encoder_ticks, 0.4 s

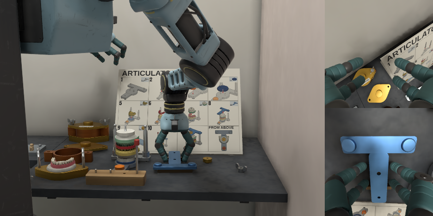R joints 49 6 -78 64 50 -77 -73, 457 1 30, 0 1 -100, -66 76 0, 41, tips 19 -29 131, 19 28 131, -19 28 131, -19 -28 131. L joints 81 78 -87 126 -130 68 -33, 512 320 300, 60 12 -79, 5 -99 -11, 49, tips 18 33 116, 19 -33 116, -19 -32 116, -19 32 116. Torso joints 873. Base. Camera -428 -743 398, 73 65 -19, 66 -75 -1
2603,2119,1155,2778,2620,1170,1219,41,19,-29,131,19,28,131,-19,28,131,-19,-28,131,2967,2939,1053,3484,568,2824,1674,49,18,33,116,19,-33,116,-19,-32,116,-19,32,116,873,0,0,2048

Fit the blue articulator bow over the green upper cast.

2598,2112,1153,2760,2617,1182,1213,45,19,-31,131,19,31,131,-19,31,131,-19,-31,131,2967,2939,1053,3484,568,2824,1674,49,19,32,116,19,-33,116,-19,-32,116,-19,32,117,873,0,0,2048
